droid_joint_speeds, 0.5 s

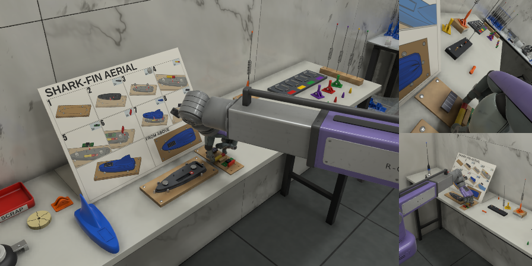R joints -13 87 159 -36 -95 103, 686 30 20, 0 0 -100, -1 -100 0, 17, tips 15 20 122, 15 73 123, 7 32 75, -8 28 68, -16 29 59. Torso joints 557. Base. Camera 161 682 629, 57 -62 -54, -73 -68 0

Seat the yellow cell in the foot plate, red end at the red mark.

[-0.17, 0.10, 0.037, 0.02, -0.22, 0.13, 0.97, 0.000, 0.000, 0.000, 0.000, 0.000, 0.000, 0.000, 0.000, -0.005, 0.000, -0.001, -0.002, -0.002, 0.002, -0.003, 0.000, 0.000, 0.000, 0.000]
